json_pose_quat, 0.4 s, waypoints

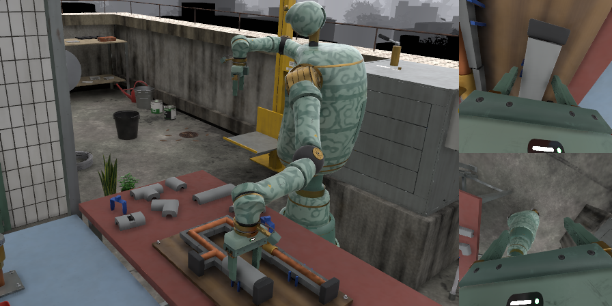R 395 -260 305, 0 0 -100, 0 -100 0, 110. L 107 759 61, 0 0 -100, 59 81 0, 70. Base. Camera -93 1715 768, 24 -90 -36, -96 -27 3
{"right": {"position": [0.395, -0.260, 0.305], "rotation": [0.000, 1.000, 0.000, 0.000], "gripper": 0.110}, "left": {"position": [0.107, 0.759, 0.061], "rotation": [0.001, 0.309, 0.951, -0.001], "gripper": 0.070}, "base": [0.000, 0.000, 0.000]}

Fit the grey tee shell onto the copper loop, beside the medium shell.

{"right": {"position": [0.396, -0.260, 0.304]}, "left": {"position": [0.121, 0.752, 0.094], "rotation": [0.003, 0.308, 0.951, -0.002]}}
